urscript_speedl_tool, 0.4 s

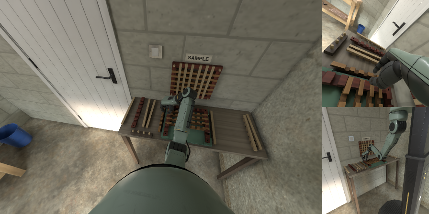R 38 712 573, -6 100 4, -89 -7 45, 7, tips 19 37 149, 21 75 150, 8 52 89, -13 48 80. Base. Head 1 49. Camera 796, 0 76 66, 100 0 0

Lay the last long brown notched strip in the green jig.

speedl(in_tool([-0.009, 0.080, 0.067, -0.02, 0.05, -0.64]), a=5)
rq_move(238)
set_thumb([0.000, 0.000, 0.000])
set_index([0.000, 0.000, 0.000])
set_middle([0.000, 0.000, 0.000])
set_ring([0.000, 0.000, 0.000])
set_base([0.000, 0.000, 0.000])
set_head([0.00, 0.00])
